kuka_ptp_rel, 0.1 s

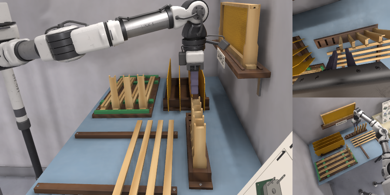R joints 32 97 -84 48 91 -99 18, 913 -85 196, 0 0 -100, 0 -100 0, 25. Torso joints 637. Base. Camera 872 -815 458, -14 92 -36, 99 12 -7

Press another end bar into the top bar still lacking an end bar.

PTP_REL {A1 0.01, A2 -0.50, A3 -0.09, A4 0.07, A5 -0.31, A6 0.40, A7 0.00}
